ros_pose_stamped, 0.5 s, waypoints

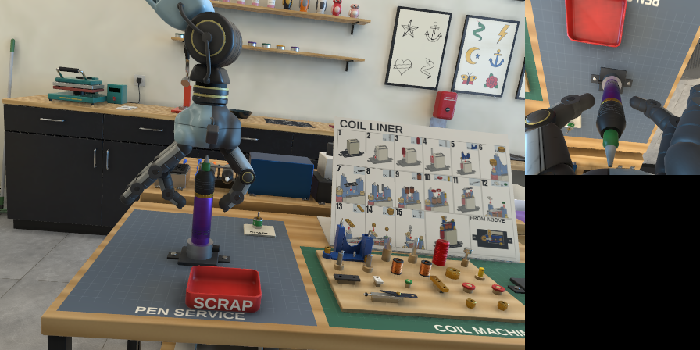R 771 -63 108, 0 0 -100, -97 24 0, 57, tips 0 -41 165, 30 125 157, 0 39 167, -30 125 157. Base. Camera 579 -751 334, 39 89 -22, 92 -38 11
pose: {position: {x: 0.7709, y: -0.0632, z: 0.1081}, orientation: {x: 0.615, y: -0.788, z: 0.000, w: 0.000}}
gripper: {position: 0.0569}
thumb: {thumb_x: 0.0000, thumb_y: -0.0413, thumb_z: 0.1653}
index: {index_x: 0.0303, index_y: 0.1247, index_z: 0.1569}
middle: {middle_x: 0.0000, middle_y: 0.0389, middle_z: 0.1674}
ring: {ring_x: -0.0303, ring_y: 0.1247, ring_z: 0.1569}
base: {forward: 0.0000, left: 0.0000, turn_left: 0.000}

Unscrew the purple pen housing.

pose: {position: {x: 0.7709, y: -0.0632, z: 0.1061}, orientation: {x: 0.614, y: -0.789, z: 0.001, w: 0.000}}
gripper: {position: 0.0571}
thumb: {thumb_x: 0.0000, thumb_y: -0.0417, thumb_z: 0.1654}
index: {index_x: 0.0303, index_y: 0.1239, index_z: 0.1568}
middle: {middle_x: 0.0000, middle_y: 0.0393, middle_z: 0.1678}
ring: {ring_x: -0.0303, ring_y: 0.1239, ring_z: 0.1568}
base: {forward: 0.0002, left: 0.0000, turn_left: 0.000}
